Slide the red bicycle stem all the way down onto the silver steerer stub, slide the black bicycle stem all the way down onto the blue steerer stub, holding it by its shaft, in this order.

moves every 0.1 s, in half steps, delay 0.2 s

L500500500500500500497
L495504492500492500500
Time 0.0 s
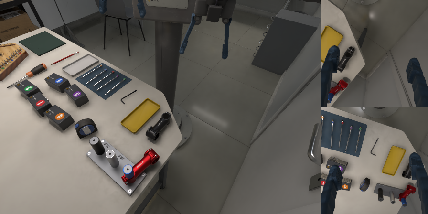C551 R468561398500600500598500483124e387514411 L535581371500600500599500483124e617532375

L485510477498478501490
L470518458498458501500
L458526439499440503494
L449530426498428504500
L445534419498420504493
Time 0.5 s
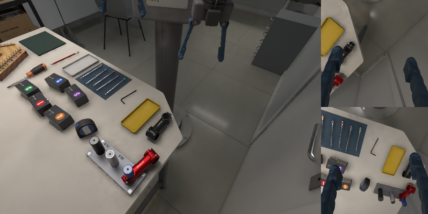C551 R468561398500600500598500483124e387514411 L531584365499600500600501503108e614534372

L443534416496418505500
L442536414497416507493e442544473
L440536412497416507500e440546474
L440536412497414507493e437548477
L440536412497414507500
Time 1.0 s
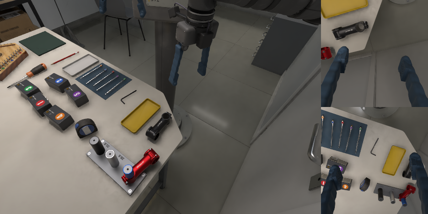C551 R468561398500600500598500483124e387514411 L520591347497600498581504559094e602542366

L442534414498416508494
L442536414498416508500
L442536414498416508493
L439536413498416508500
L440534412499416510493
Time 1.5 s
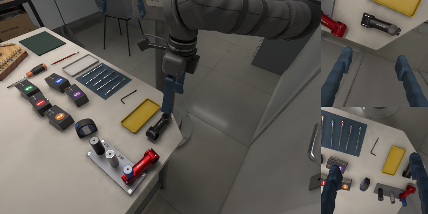C551 R468561398500600500598500483124e387514411 L507598329495600496531506595074e587550362

L440534412499416510500
L440534412501414509493e418510496
L440536412501416509500e412504497
L440534412500416512496e407500501
L446532421500422512500e408504505
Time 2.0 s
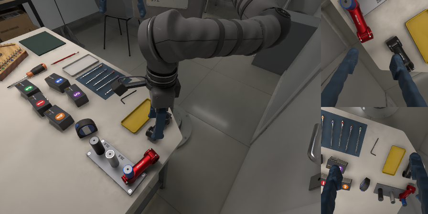C551 R468561398500600500598500483124e387514411 L495606311492600494470504595060e569554360

L452526431499432510500e413500509
L466518451499452506500e434496509
L481510472498474504500
hold
hold
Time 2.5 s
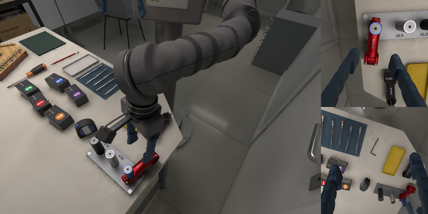C551 R468561398500600500598500483124e387514411 L486611298490599492432500574056e552553362

L499498498
hold
hold
L499504498
L500522500
L500548500
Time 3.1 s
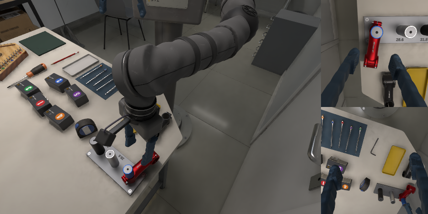C551 R468561398500600500598500483124e387514411 L486611297490599490431500573056e552553362

L503580501
L502602499
L502608499500502500500
L500600500
L501580502
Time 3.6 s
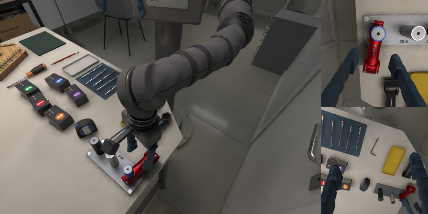C551 R468561398500600500598500483124e387514411 L486622297490599491432500573056e552559363

L501560502
L502546499
L500538500
L500526500
hold
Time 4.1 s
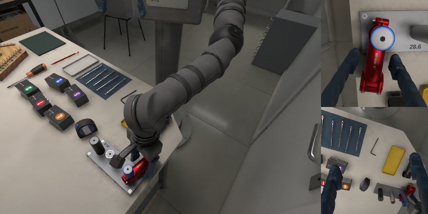C551 R468561398500600500598500483124e387514411 L486639297490599491432500573056e549567365

hold
L500500500500500500460
L500500500500500500460
L500500500500500500460
hold
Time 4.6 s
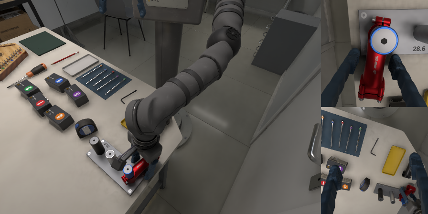C551 R468561398500600500598500483124e387514411 L486642297490599491432500573056e548569366

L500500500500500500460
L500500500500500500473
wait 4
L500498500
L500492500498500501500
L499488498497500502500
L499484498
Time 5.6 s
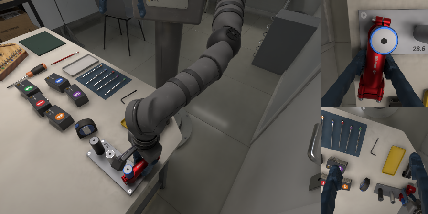C551 R468561398500600500598500483124e387514411 L486642297490599491432500573026e548569365

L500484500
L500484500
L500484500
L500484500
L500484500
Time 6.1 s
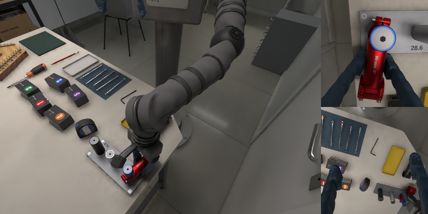C551 R468561398500600500598500483124e387514411 L486639297489599489432500574026e551568365

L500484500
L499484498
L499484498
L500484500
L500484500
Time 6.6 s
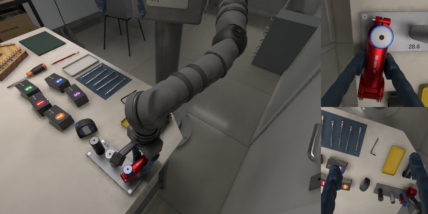C551 R468561398500600500598500483124e387514411 L486637297489599489432500573028e551567364

L500484500499500503500
L500484500
L500484500
L500484500
L500484500
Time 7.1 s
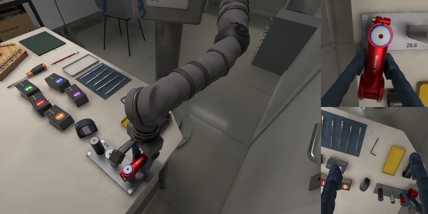C551 R468561398500600500598500483124e387514411 L486633297488599489432500574027e553565364

L500484500498500501500
L500484500
L500484500
L500484500498500501500
L500484500
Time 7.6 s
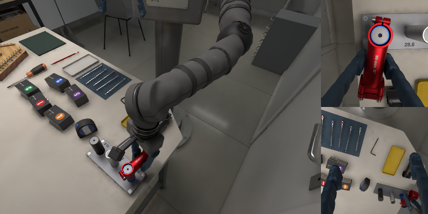C551 R468561398500600500598500483124e387514411 L486630297487599488432500574027e554564363

L500484500498500504500
L500484500
L500486500
L500486500498500501500
L500484500498500501500
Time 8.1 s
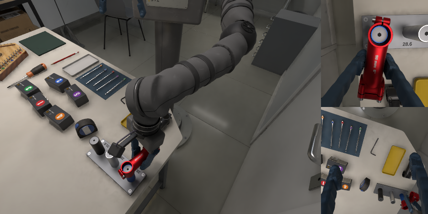C551 R468561398500600500598500483124e387514411 L486627297486598487432500574027e556563363

L500484500497500502500
L500484500
L500484500498500504500
L500484500
L500484500
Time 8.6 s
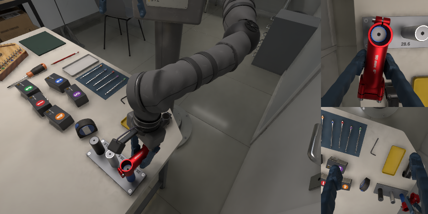C551 R468561398500600500598500483124e387514411 L486624297485598486432500574027e558562362

L499484498
L500484500
L500486500
hold
hold
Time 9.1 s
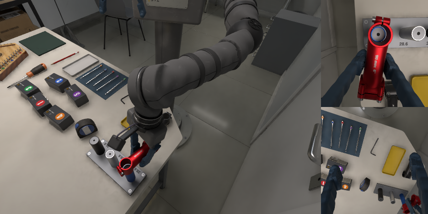C551 R468561398500600500598500483124e387514411 L486621297484598486432500574027e559561362

hold
hold
L483494511502506496500
L465490523505510492500
L441486538508518487500
L431486545511520483500
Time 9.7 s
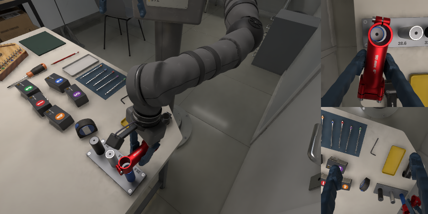C551 R468561398500600500598500483124e387514411 L485620298484598487434500575027e559560362

L435494543510520486500
L446504535508516487500
L469512522
L484512513
L496510505500502500500
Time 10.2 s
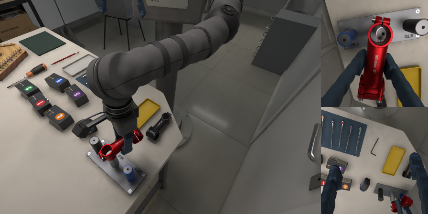C551 R468561398500600500598500483124e387514411 L472619306493600495444500583027e541554364

L501510502
L503508501498500504500
L504508502497500507500
L506512501495500510500
L503514501492500513500
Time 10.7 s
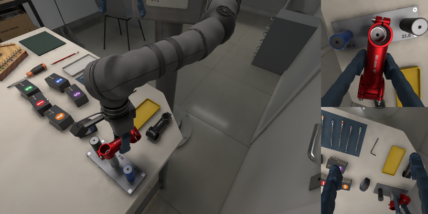C551 R468561398500600500598500483124e387514411 L471621307493600495445500583027e539555365

L501512502495500510500
hold
hold
hold
hold
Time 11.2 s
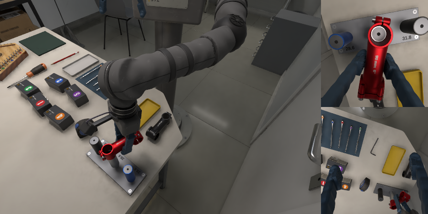C551 R468561398500600500598500483124e387514411 L472623307486599491445500583027e548560363

hold
L498500501500496500500
L496502505500486500500
L494506509501476497500
L494508509501472497500
L492508510503470498500
L491508508502472499500
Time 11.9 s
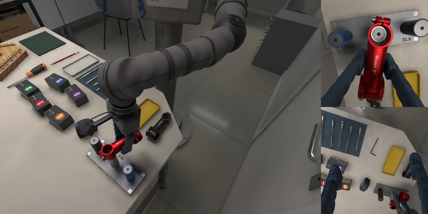C551 R468561398500600500598500483124e387514411 L472624308487599490439500579027e547560364

L491508508502472499500
L491510508502472499500
L491510508502472499500
L491510508502472499500
L490508507502472499500
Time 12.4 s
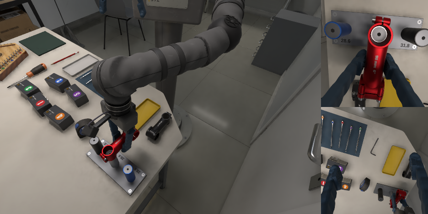C551 R468561398500600500598500483124e387514411 L470626310491599489422500563027e544561365

L492510505502474499500
L493510504502480499500
L497512502
L498514501502496499500
L500514500
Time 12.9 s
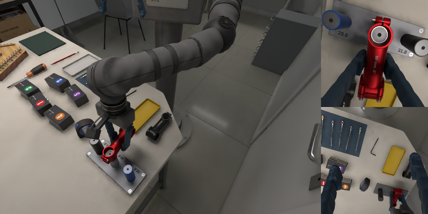C551 R468561398500600500598500483124e387514411 L468627311494599488413500549027e541562366

L500514500502500499500
L500514500
L500514500
L500514500502500499500
L500514500
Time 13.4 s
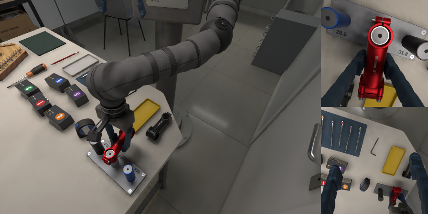C551 R468561398500600500598500483124e387514411 L468631311494599489412500547027e540564366

L500514500
L500514500
L500514500
L500514500
L500514500
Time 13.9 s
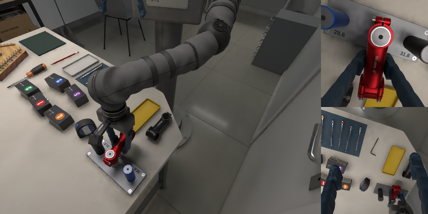C551 R468561398500600500598500483124e387514411 L468634311495599489412500547027e539565367

L500514500
L500514500
L500514500
L500514500e498498501
L500514500e499496498
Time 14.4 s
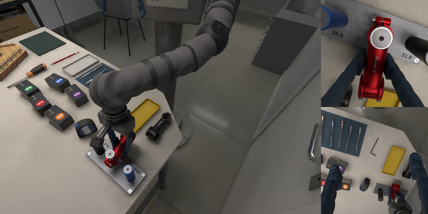C551 R468561398500600500598500483124e387514411 L468637311495599489412500547027e538566368

L500514500e499494498
L500514500
L500514500
L500512500
L500514500
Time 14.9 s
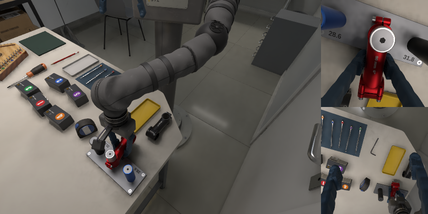C551 R468561398500600500598500483124e387514411 L468640311495599489412500547027e538566368

L500514500
L500514500
L500510500
hold
hold
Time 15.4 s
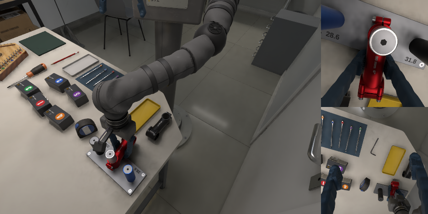C551 R468561398500600500598500483124e387514411 L468642311495599489412500547027e537567368

L500504500500500500523
L500498500
L500496500
hold
hold
hold
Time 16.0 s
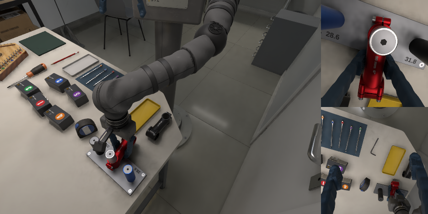C551 R468561398500600500598500483124e387514411 L468642311495599489412500547045e538567368

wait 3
L500478500500500500503
L500450500500500500505
L500414500
L503392501502498499500
L506386506503484501500
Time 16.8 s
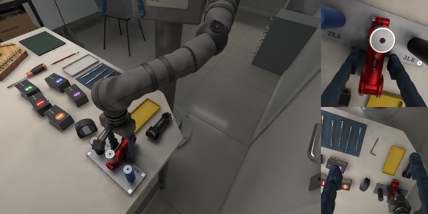C551 R468561398500600500598500483124e387514411 L468637311495599489412500547055e539563367

L512398511506466501500
L521432517507446503500
L526466521509430503500
L529490526509420503500
L531498525509416503500
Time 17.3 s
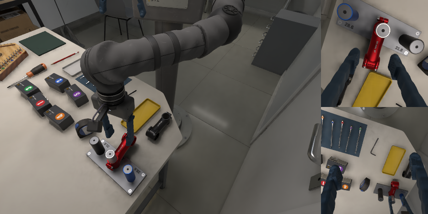C551 R468561398500600500598500483124e387514411 L470617313496599490404498527055e545554363

L532500527509416503500
L531500525508416502500
L532502527508416502500e530508495
L530502528507416500500e530498495
L532500527507414500500e530498495
